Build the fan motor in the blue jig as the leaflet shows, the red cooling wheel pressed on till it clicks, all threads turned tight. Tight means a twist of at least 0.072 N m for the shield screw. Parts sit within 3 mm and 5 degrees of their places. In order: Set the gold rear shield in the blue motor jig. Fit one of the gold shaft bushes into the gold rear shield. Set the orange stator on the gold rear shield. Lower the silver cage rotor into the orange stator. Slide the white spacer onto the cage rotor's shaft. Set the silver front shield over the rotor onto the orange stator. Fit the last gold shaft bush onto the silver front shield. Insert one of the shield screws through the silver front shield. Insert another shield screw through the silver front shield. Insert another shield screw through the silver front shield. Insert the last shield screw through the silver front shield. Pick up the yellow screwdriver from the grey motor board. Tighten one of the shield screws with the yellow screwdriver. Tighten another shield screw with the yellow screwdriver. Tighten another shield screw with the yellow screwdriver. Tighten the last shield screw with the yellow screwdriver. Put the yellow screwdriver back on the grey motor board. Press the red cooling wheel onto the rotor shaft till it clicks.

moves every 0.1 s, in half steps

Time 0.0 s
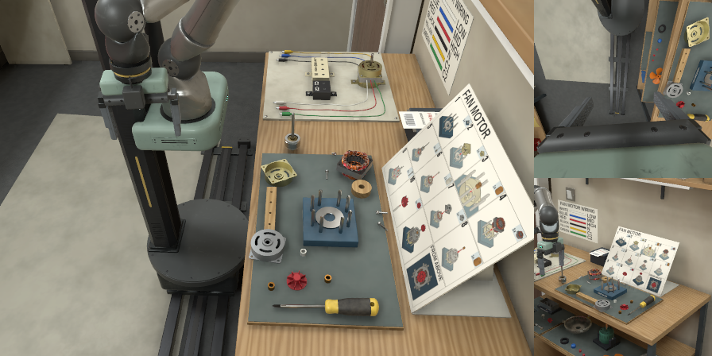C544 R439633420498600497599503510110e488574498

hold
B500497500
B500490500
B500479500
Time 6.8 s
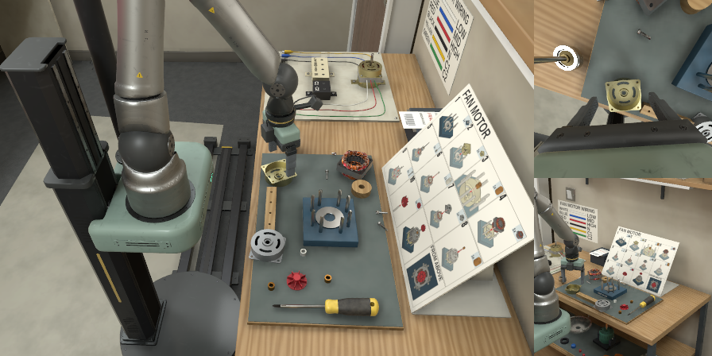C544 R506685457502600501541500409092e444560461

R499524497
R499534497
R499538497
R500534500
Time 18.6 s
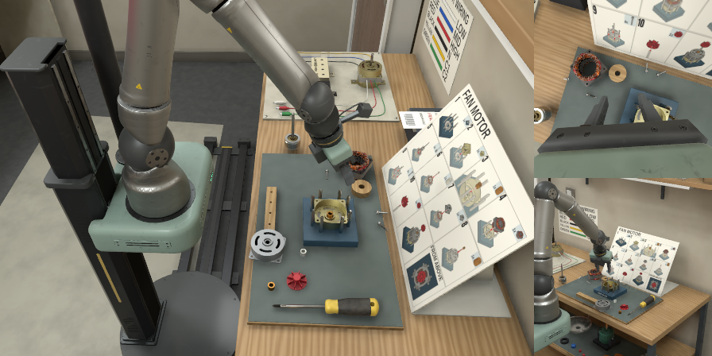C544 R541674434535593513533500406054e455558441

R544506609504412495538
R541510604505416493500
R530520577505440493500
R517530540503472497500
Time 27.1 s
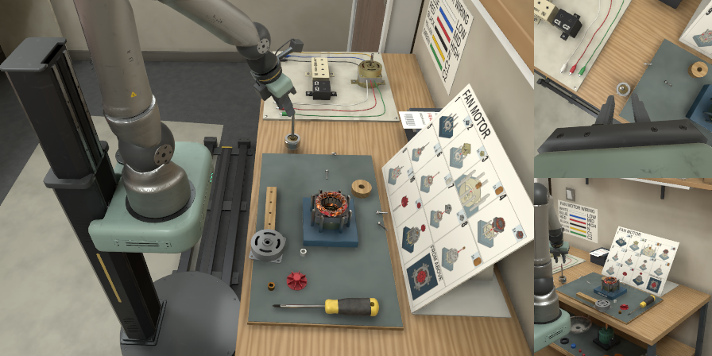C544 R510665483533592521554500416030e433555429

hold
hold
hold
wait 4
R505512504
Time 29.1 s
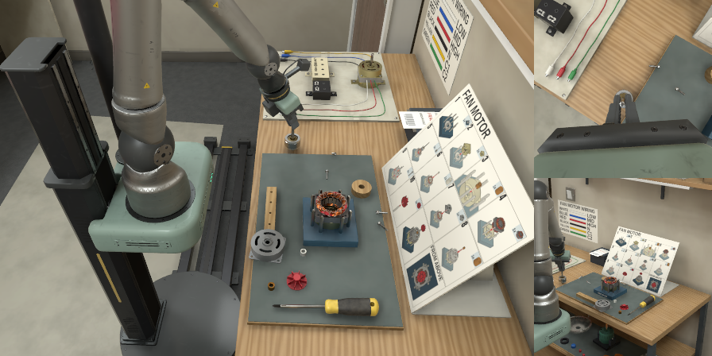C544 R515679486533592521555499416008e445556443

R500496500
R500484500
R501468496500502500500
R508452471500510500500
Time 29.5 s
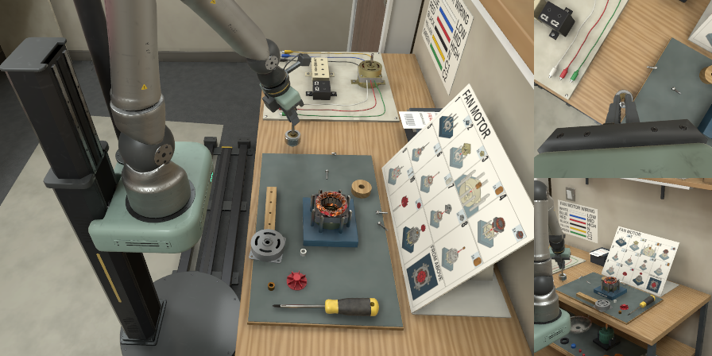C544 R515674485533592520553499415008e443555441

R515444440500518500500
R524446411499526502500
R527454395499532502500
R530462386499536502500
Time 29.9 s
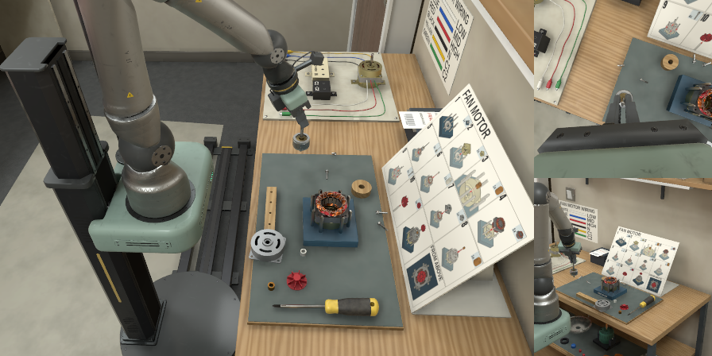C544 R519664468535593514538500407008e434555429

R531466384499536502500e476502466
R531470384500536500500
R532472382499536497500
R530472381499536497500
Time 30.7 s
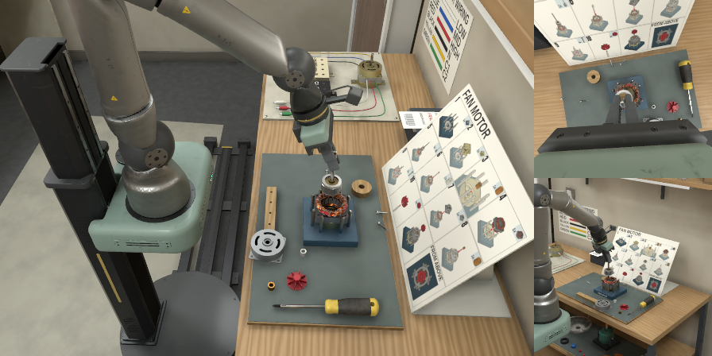C544 R533654416539592494484500401008e431555425

R505524480
R501520498498500499500
hold
R500500500
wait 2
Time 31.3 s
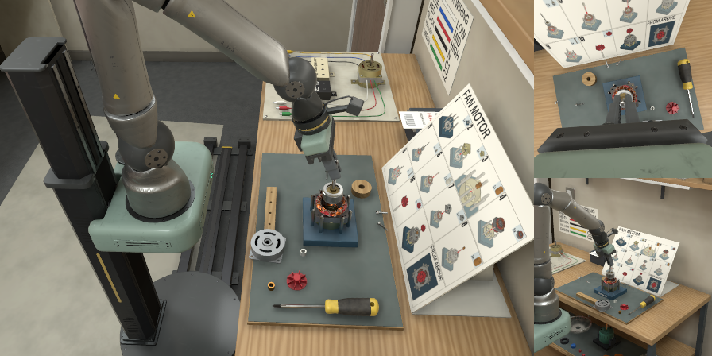C544 R533657415539592493483500401008e434555427

hold
R499500502
R501500503
hold
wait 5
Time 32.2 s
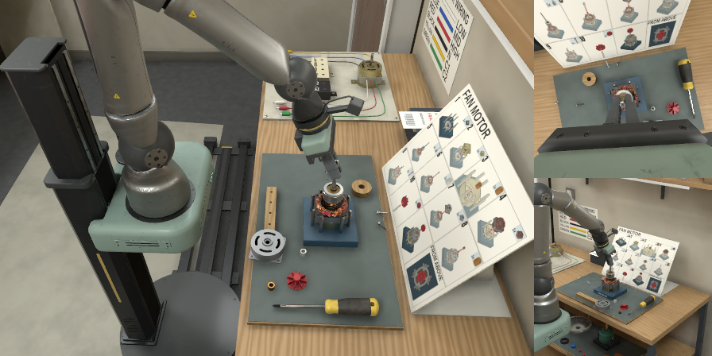C544 R533658416539592493483500401008e434555427

R498506499
R497514497502500501500
R497520497
R499524497
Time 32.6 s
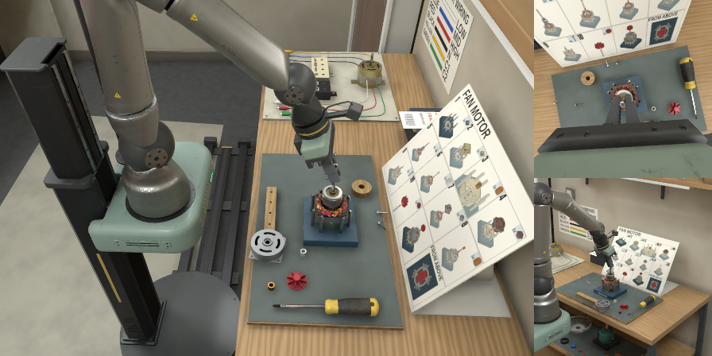C544 R533660415539592494483501401008e436555428

R500522500
R500516500
R498514499
R500514500
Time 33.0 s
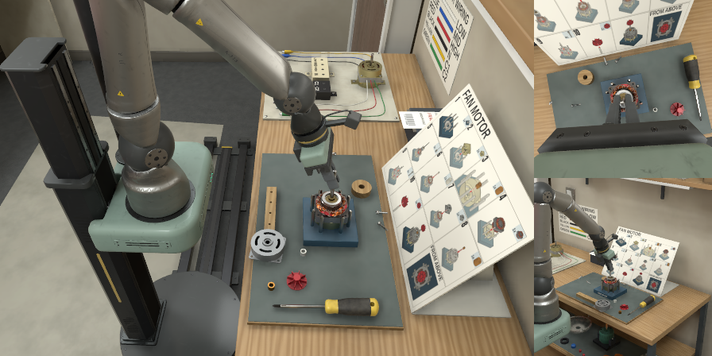C544 R533665415539592494483500401008e439555430

R500514500
R500514500
R498512499
R500510500
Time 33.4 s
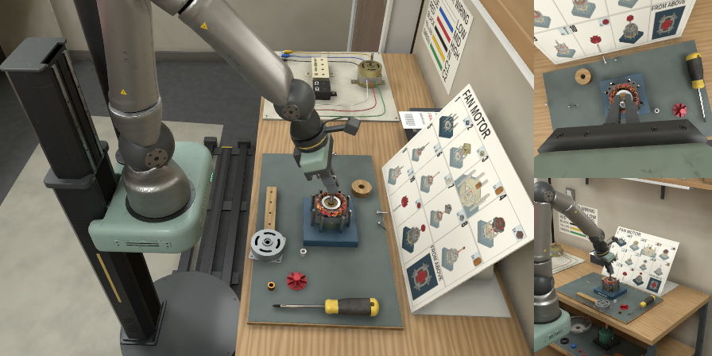C544 R533668415539592494483500401008e442555431

hold
R500502500
hold
hold
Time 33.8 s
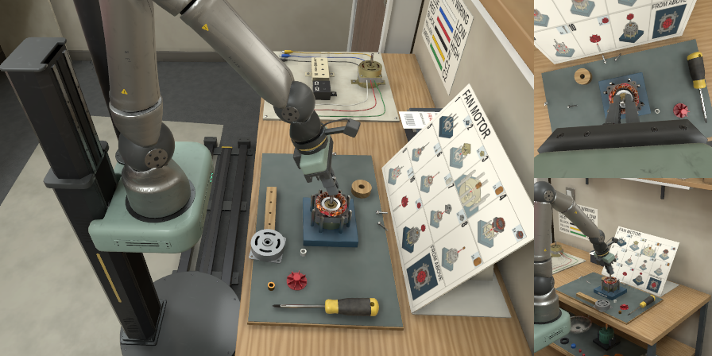C544 R533669415539592494483500401008e443555432

R500500500500500500511
hold
hold
hold
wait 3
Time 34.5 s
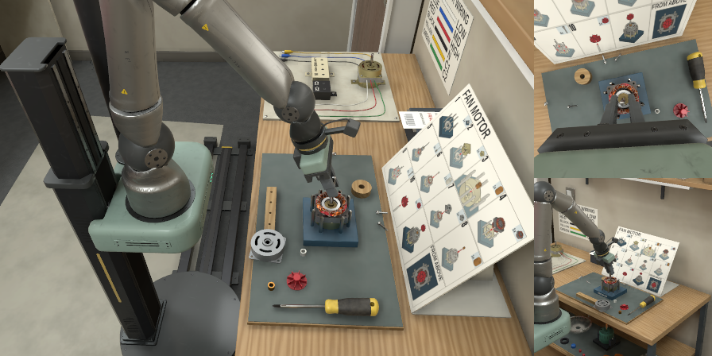C544 R533669415539592494483500401019e443555432

R491494501
R482482502500500500511
R472476496499490502500
R463478485499474504500
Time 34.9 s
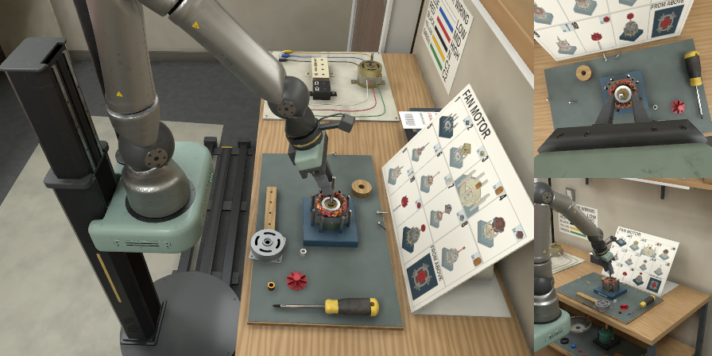C544 R529666415538592495486500401030e437555428

R465494473499464504500e464502459
R475514470501460504500
R483528471500458506500
R484530469498458506500
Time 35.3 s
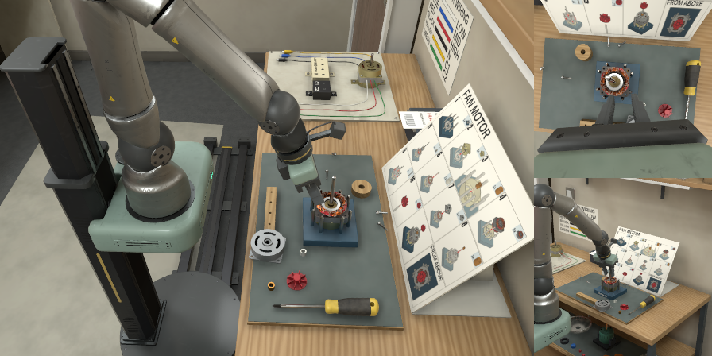C544 R523668409535594505516500401030e434555422

R483526471499462504500
R488520474500470500500e567504575
R491516478501472498500e568508560
R490520475501472498500e564512536
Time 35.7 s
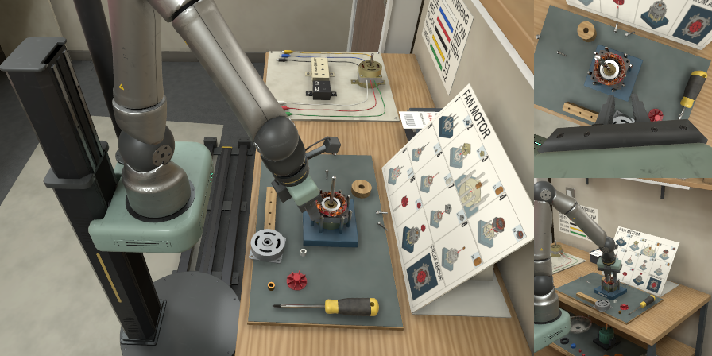C544 R519673403531594514540500408030e448556435

R490522480501472498500e557512518
R488522479501474498500e553514506
R485530471501466498500e572520496
R479544463501452498500e595530483
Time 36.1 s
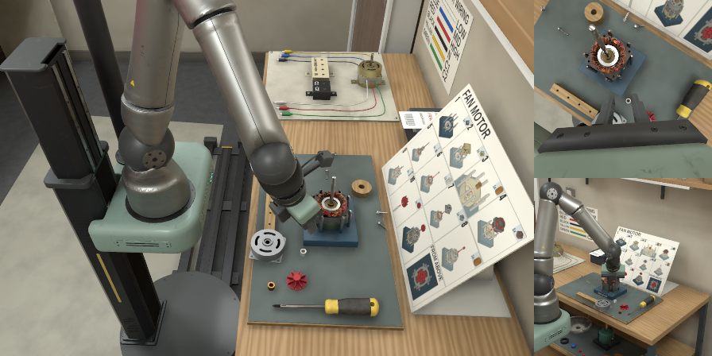C544 R517678398529593522560500420030e462560437

R479550463501450496500e596538471
R490542481501470498500
R499530497500490500500
R501516503
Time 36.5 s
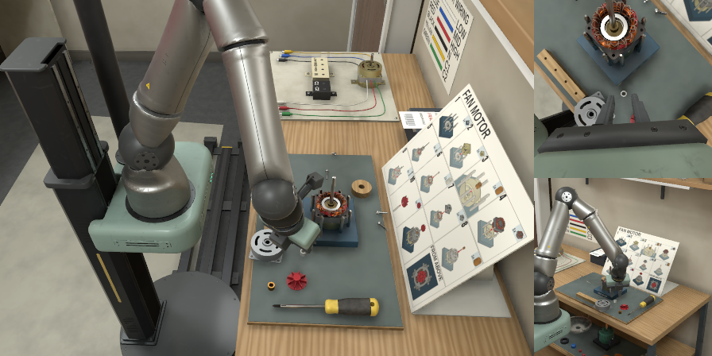C544 R514687393524593529577500436030e478566433

hold
hold
hold
hold
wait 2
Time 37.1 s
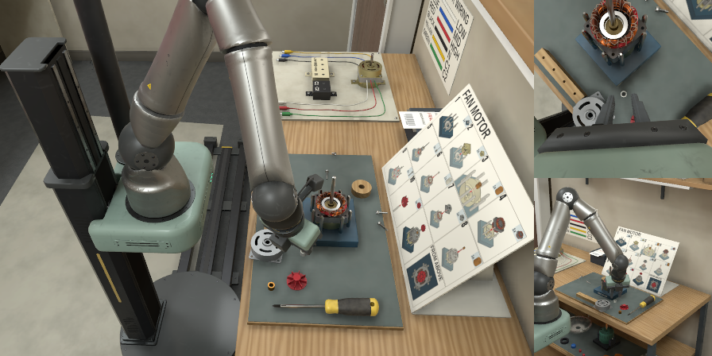C544 R514688393524593529577500436030e478566433

R503508503
R507516505
R508524507
R507530509
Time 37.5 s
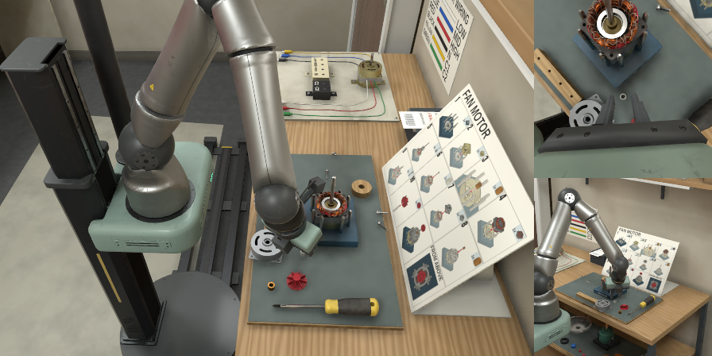C544 R515690394524593529577500436030e481568433

R506526506
R505518504
R503508503
R502502501501500498480
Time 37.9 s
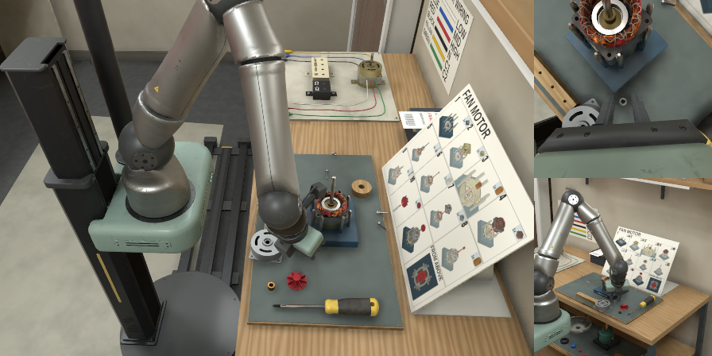C544 R517695396524593529577500436030e485570432

R500500500
hold
hold
R500496500
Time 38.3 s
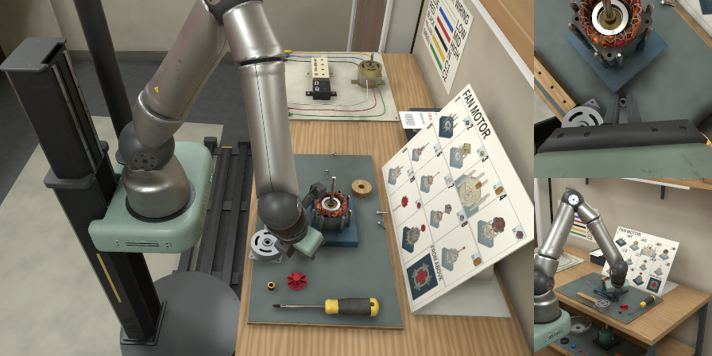C544 R517695396524593529577500436012e485570432

R500482500
R500464500
R502434505499506502500e439466521
R509410510499516502500e410456527
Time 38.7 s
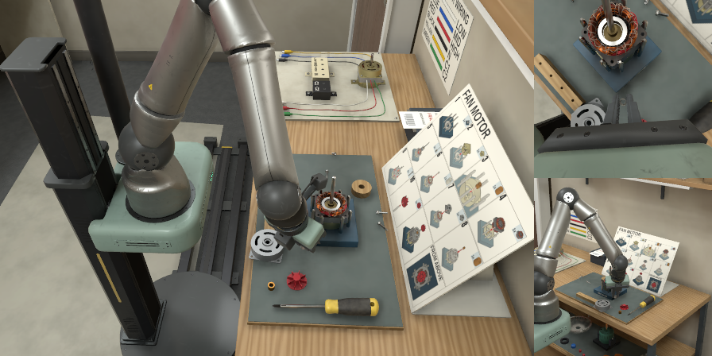C544 R517687396524593528576500435012e476565434

R515412518499528502500e394456522
R519424524499536504500e390462505
R522430527499540504500e377468475
R522442527499544504500
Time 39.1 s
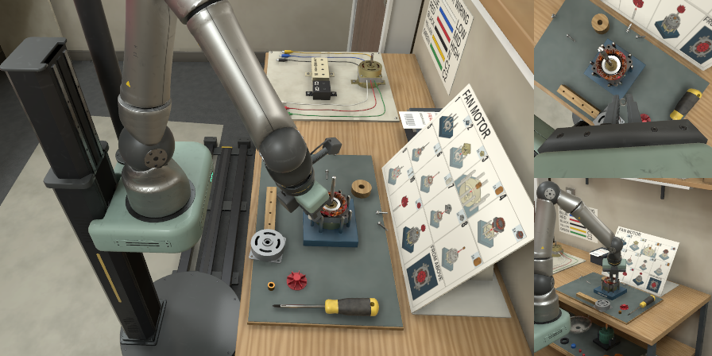C544 R520671400528594522560500420012e451556434

R524456528499546502500
R527464531500548500500e431496450
R527462531500550500500e456498476
R530460534501556498500e468500499
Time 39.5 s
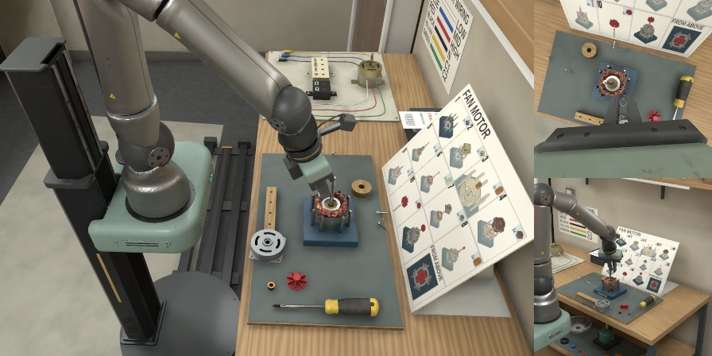C544 R527660407533594508524500403012e435555424

R535460540502562494500e480500514
R530472536502558494500e495498520
R520498526501538496500
R510512514501518498500
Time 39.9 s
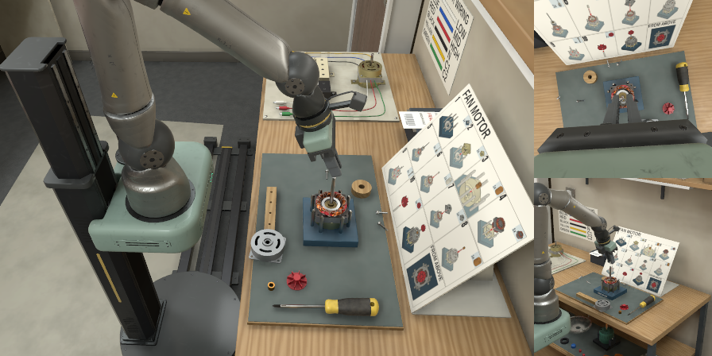C544 R533654414537593496488500401012e433555428

R502510505
hold
hold
hold
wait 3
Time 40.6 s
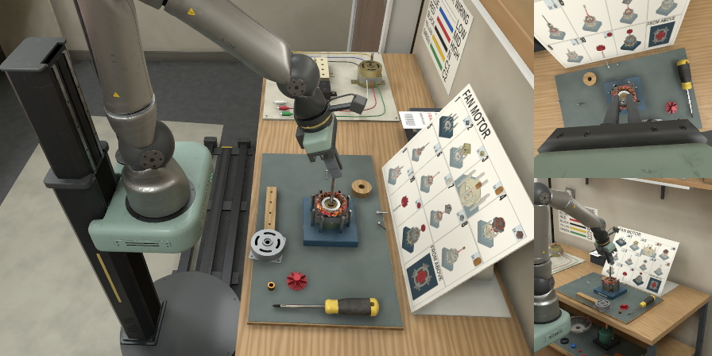C544 R533656415538593494483501401012e434555428

R499506502
R499512502497502501500
R497514501
R498514499500500500500
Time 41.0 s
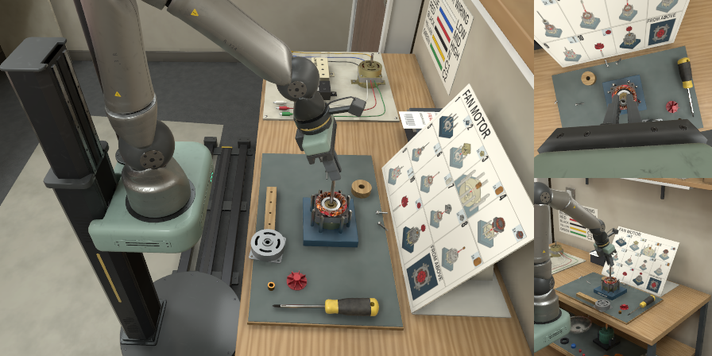C544 R533658415537593493482499402012e435555429

R500520500
R502526501
R500534500
R498544499
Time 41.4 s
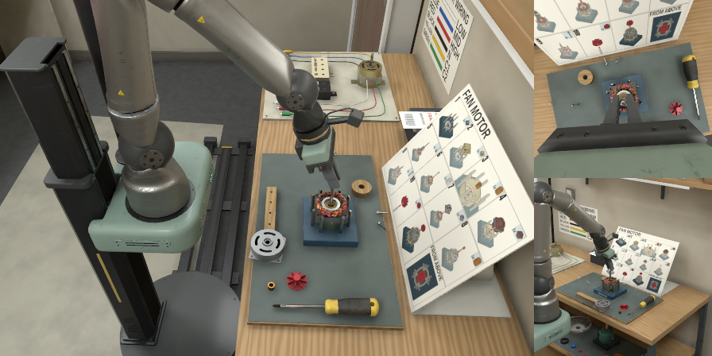C544 R533665415537593493483500402012e439555430

R500550500
R500550500
R500540500
R500530500
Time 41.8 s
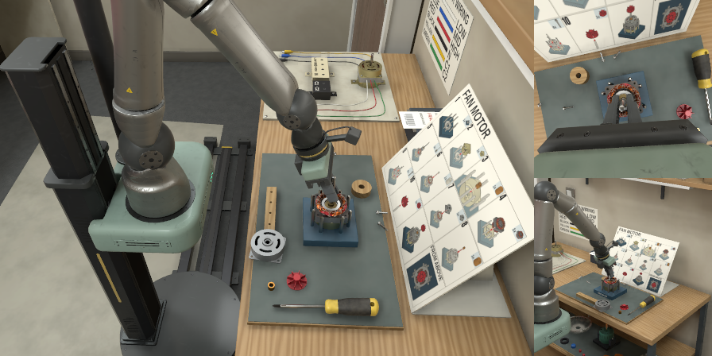C544 R533674415537593493483500402012e448556433

R498522499
R499518497
hold
R500502500
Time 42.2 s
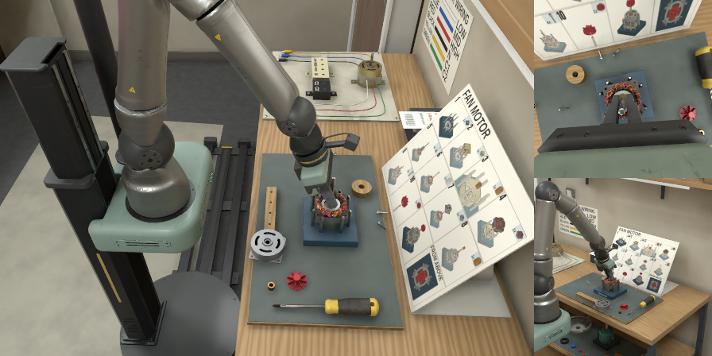C544 R533677415537593493483500401012e452556434

hold
hold
R500502500500500500508
hold
hold
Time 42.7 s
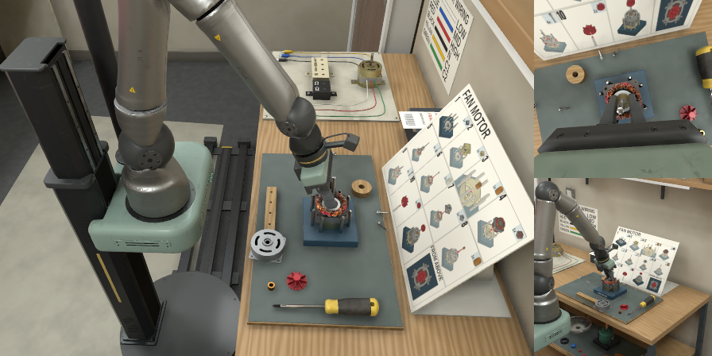C544 R533678415537592493483500401020e452556434

hold
R493492502
R484482503
R468472499499490502500
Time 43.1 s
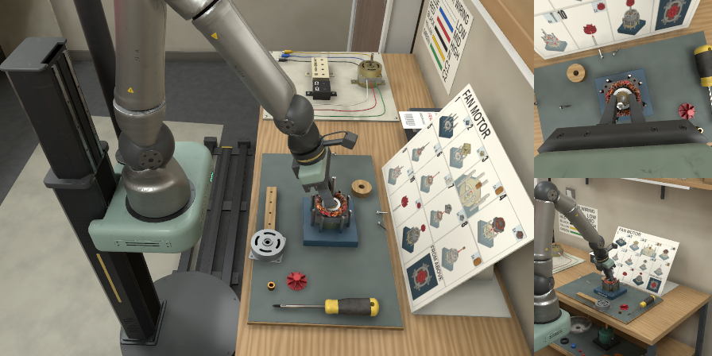C544 R531676415537592493483500401020e448556433

R453468489498470506500
R448476479499452508540
R452494474499442508540
R455508471499438508540
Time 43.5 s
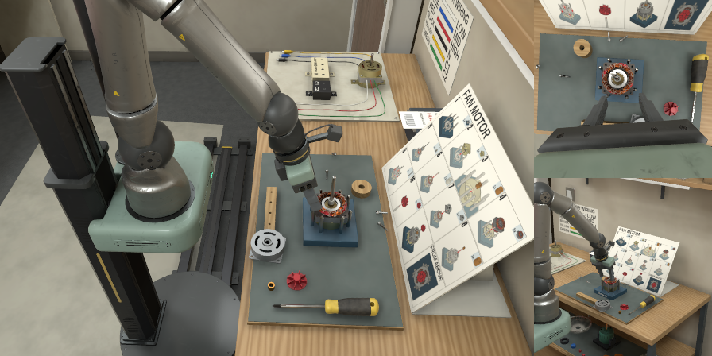C544 R521671412533594504515499401060e437555429

R452512468499434508532
R450514467500430506500
R449518465501428504500
R449518465503426499500
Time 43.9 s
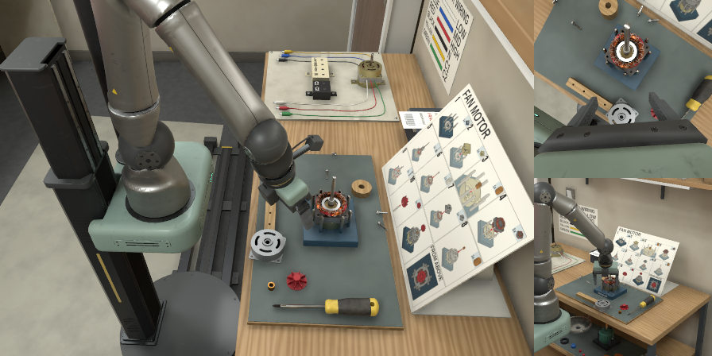C544 R509674404523595519562501422092e442555428

R449518465506426496500e562508505
R445522463508422496500
R447528464508422494500
R464534476506448496500
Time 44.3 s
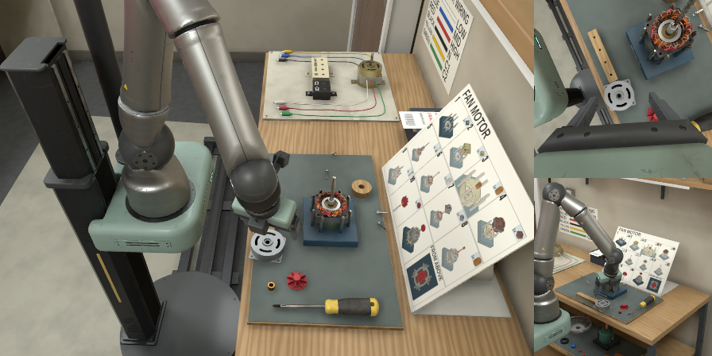C544 R498679396510593535595501469092e458558427

R485534495501478498500
R497522503500492500500
hold
hold
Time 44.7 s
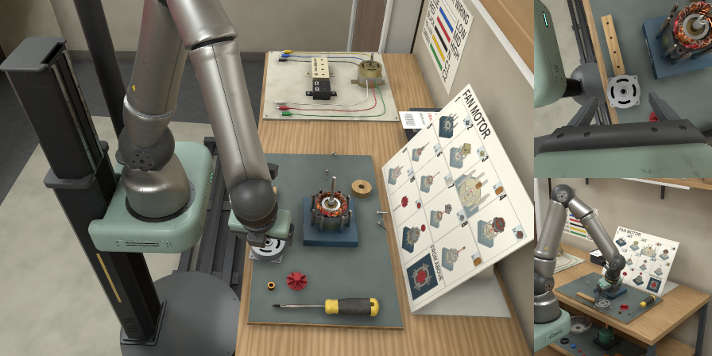C544 R496684396507593537598500479092e465560426

R499500502
hold
hold
hold
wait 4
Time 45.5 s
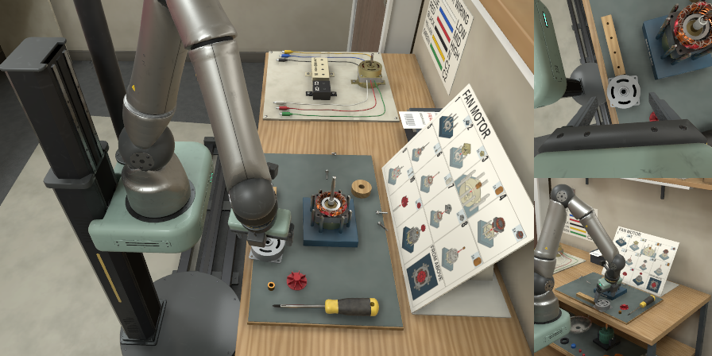C544 R496684396507593537598500479092e465560426

R503512503
R504528508
R504538512
R503540516
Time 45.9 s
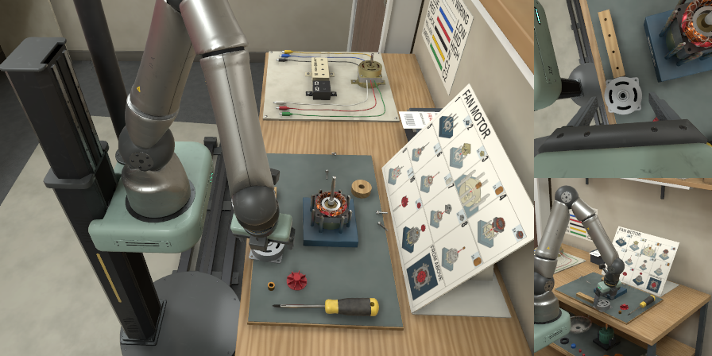C544 R496690398507593537598501479092e470562425

R503534514
R503524510
R501512504
R499504502500500500475
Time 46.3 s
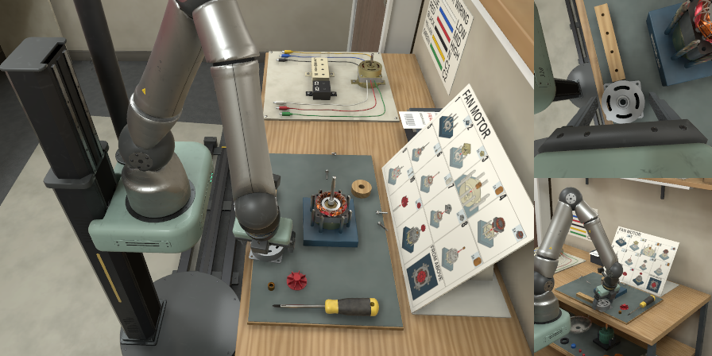C544 R497695400507593537598501479091e474565424

hold
hold
hold
R500496500
R500482500500500500493e485492512
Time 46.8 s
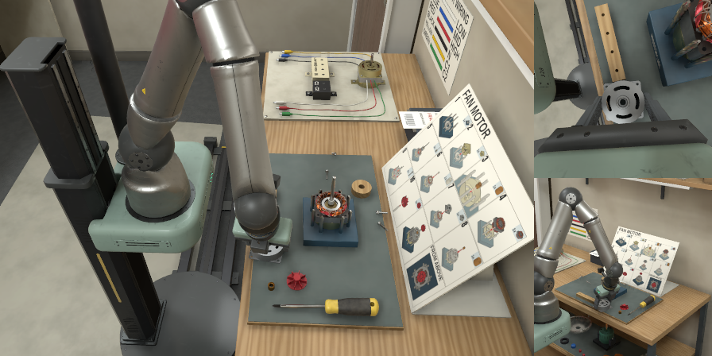C544 R497695400507593537598501479072e474564424

R500464500500500500504
R504434501498502499500
R508406503498508499500
R516388508499520502500
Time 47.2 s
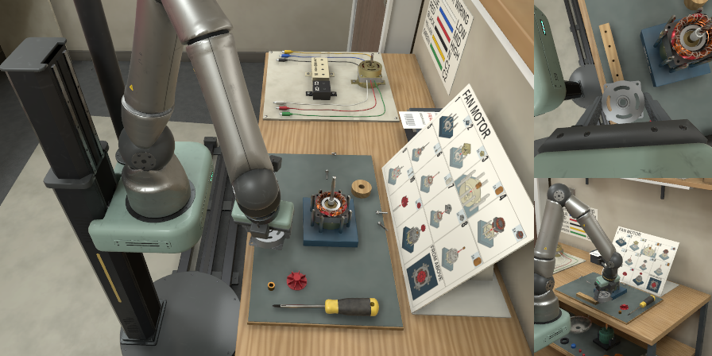C544 R498680400509593535597500476072e457558428

R529386513499532504500
R546400521497550503500
R559416525494566504500e407498494
R570440529494578504500e450500510
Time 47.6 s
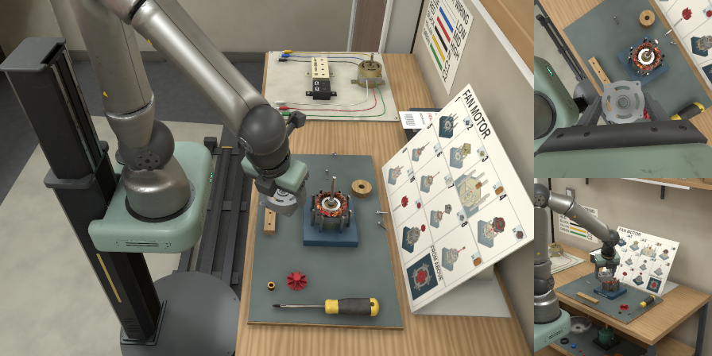C544 R507658404518595527582501443072e430555426

R575466533495586502500
R577480534499586497500
R575486533501586492500
R570500529504580489500
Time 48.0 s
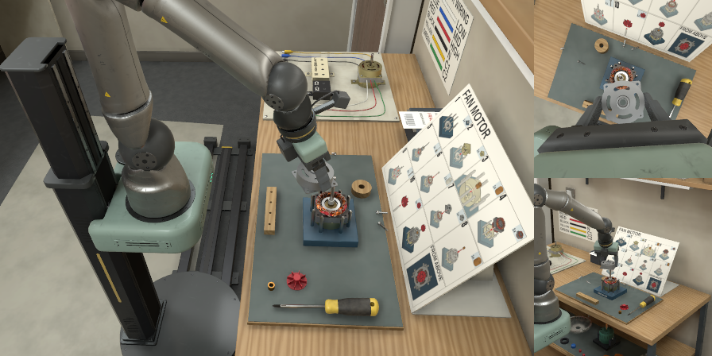C544 R522653410529595511539499408072e428555429

R561516526504570489500
R541530517503548492500
R516538508501522498500
R502530501
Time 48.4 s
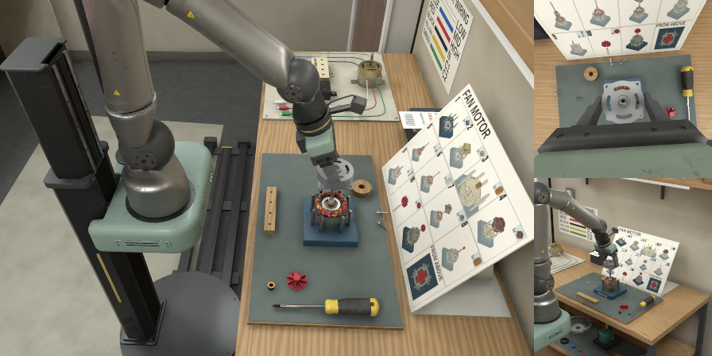C544 R533658415537593498495499400072e436555431

R498514499
hold
hold
hold
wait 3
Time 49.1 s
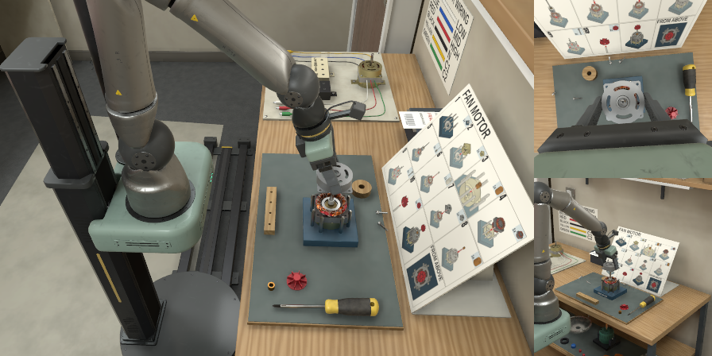C544 R533660415537593498495500400072e437555431

R500506500501500498500
R499512502
R499516502
R500518500
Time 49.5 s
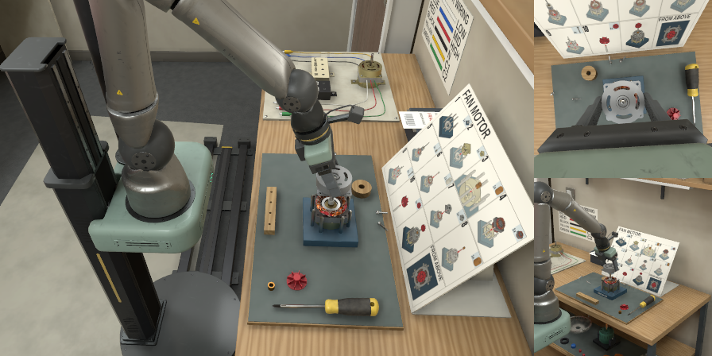C544 R533662415538593498495500400072e438555431

R500522500
R500530500
R500542500
R501550498
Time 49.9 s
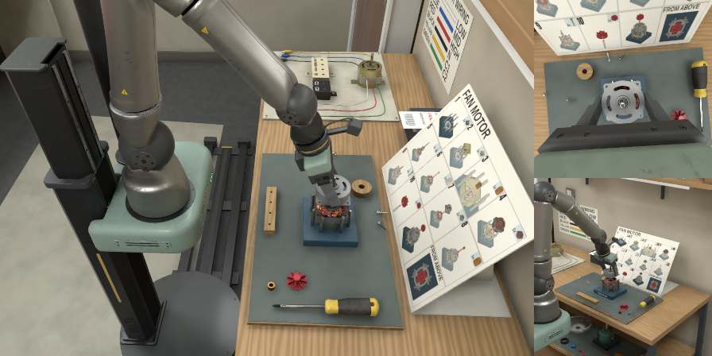C544 R533671415538593498495500400072e444555431

R500544500
R500534500
R500524500
R501518498
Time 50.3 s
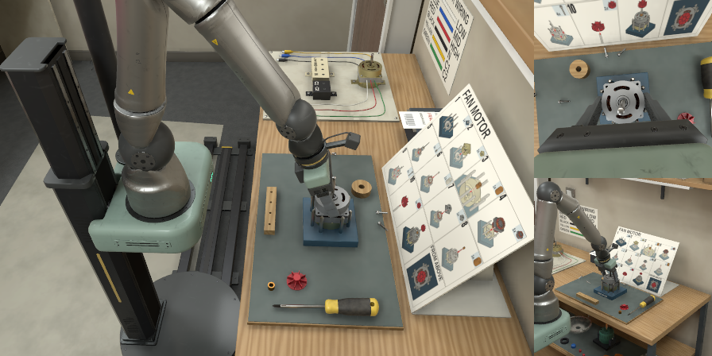C544 R533678415538593498495500400072e451556431

R500510500
hold
hold
R500502500500500500510
R500502500500500500508
